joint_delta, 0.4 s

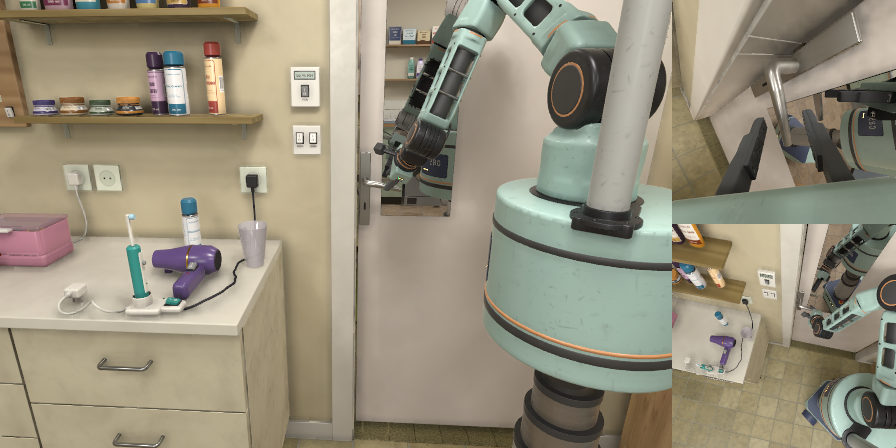R joints 47 52 31 130 22 -57 86, 551 -213 181, 68 -41 -60, 25 -65 72, 41. Torso joints 208. Camera -81 841 456, 58 -75 -31, -79 -61 0

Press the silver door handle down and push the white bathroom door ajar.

R504549479441467518494500
